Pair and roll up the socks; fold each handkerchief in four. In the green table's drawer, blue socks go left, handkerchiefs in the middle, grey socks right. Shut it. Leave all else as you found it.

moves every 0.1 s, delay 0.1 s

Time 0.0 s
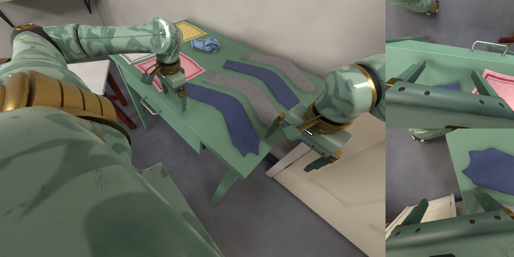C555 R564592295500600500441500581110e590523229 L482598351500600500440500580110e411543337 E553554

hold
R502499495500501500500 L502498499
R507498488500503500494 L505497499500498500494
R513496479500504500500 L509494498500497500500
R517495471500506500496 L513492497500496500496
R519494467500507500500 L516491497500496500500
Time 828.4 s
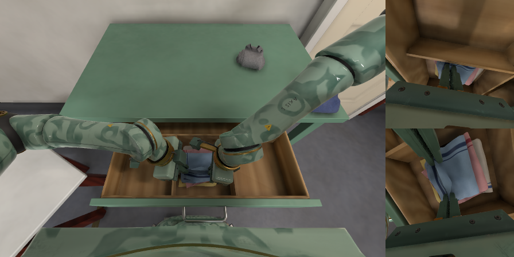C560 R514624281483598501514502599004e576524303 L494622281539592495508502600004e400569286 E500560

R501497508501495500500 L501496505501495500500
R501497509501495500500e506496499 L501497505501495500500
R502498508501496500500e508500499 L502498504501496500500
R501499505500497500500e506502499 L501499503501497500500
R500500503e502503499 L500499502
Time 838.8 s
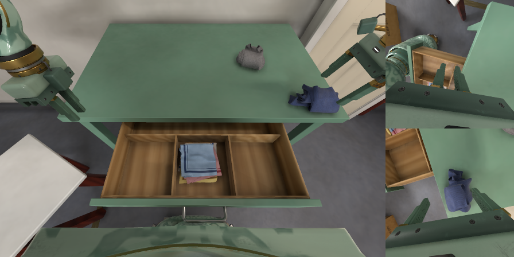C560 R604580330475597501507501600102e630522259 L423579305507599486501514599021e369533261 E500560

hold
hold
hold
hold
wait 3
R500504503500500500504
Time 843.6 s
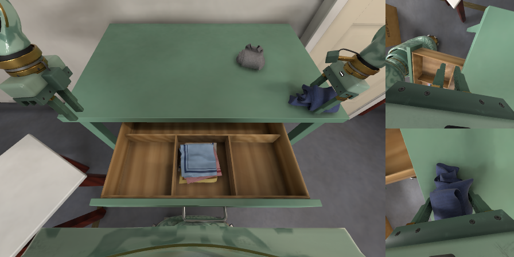C560 R604600335476597500504501600077e628528265 L423580306507599486501514599021e369533261 E500560

R500500500500500500497
R500500500
R500500499500500500497
R500499499
R500499500500500500497
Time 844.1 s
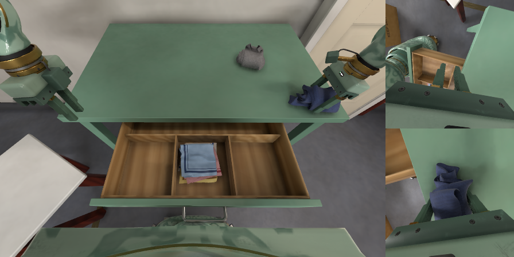C560 R604600335476597500504501600071e628528265 L423580306507599486501514599021e369533262 E500560

hold
R500500499500500500497
hold
R500499499500500500497
R500499500
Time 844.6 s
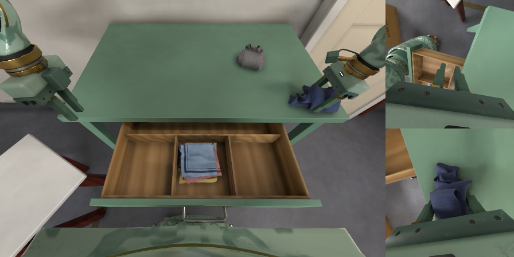C560 R604600335476597500504501600062e628528265 L423580306507599486501514599021e369533262 E500560

R500499500501500500497
hold
R500500499500500500500
R500500500
R500500500500500500497
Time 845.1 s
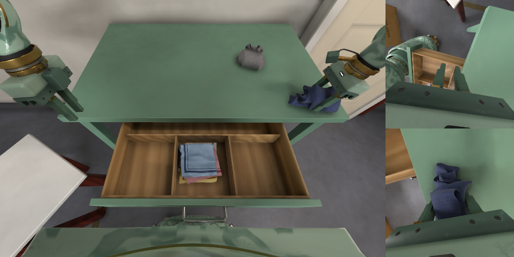C560 R604600335476597500504500600059e628528265 L423580306507599486501514599021e369533262 E500560

R500499499500500500508
R500499499500500500497
hold
R500500500500500500497
Re499496501
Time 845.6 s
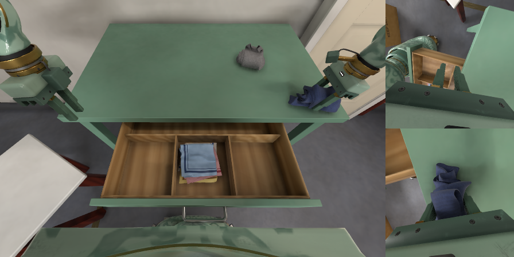C560 R604600335476597500504500600051e628528265 L423580306507599486501514599021e369533262 E500560

R500499499500500500497
hold
R500500499500500500497
hold
R500500500500500500497
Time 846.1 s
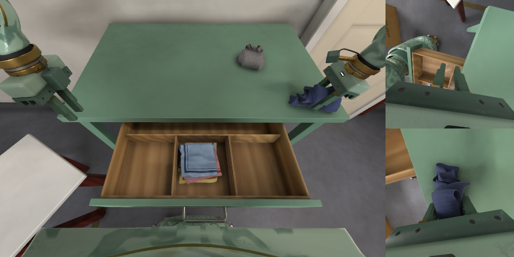C560 R604600334476597501504500600045e628527265 L423579306507599486501514599021e369533261 E500560

hold
hold
hold
R500499499500500500497
R500499499500500500508
R500500500500500500497
